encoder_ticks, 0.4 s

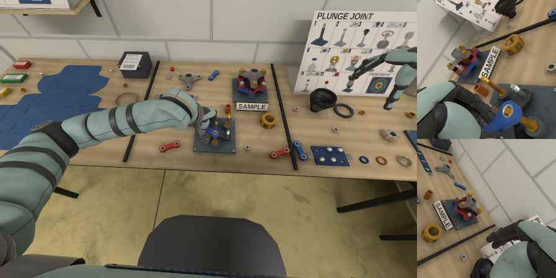R joints 66 109 -49 122 116 -61 34, 446 -342 278, 0 0 -100, 94 34 0, 81, tips 13 -10 103, 18 89 104, 3 90 105. L joints 59 39 -56 120 66 -94 79, 448 26 96, 1 0 -100, -85 53 -1, 12, tips 13 -27 105, 18 -52 105, 3 -51 106. Torso joints 234. Base. Camera 138 3 543, 52 4 -86, 6 -100 -1
2803,3289,1488,3432,3371,1351,2430,81,13,-10,103,18,89,104,3,90,105,2719,2497,1412,3413,2798,973,2944,12,13,-27,105,18,-52,105,3,-51,106,234,0,0,2048

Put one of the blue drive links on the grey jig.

2803,3289,1488,3431,3371,1351,2430,81,13,-10,103,18,89,104,3,90,105,2680,2485,1392,3388,2732,1018,2916,0,13,-38,102,18,-45,103,4,-46,104,234,0,0,2048
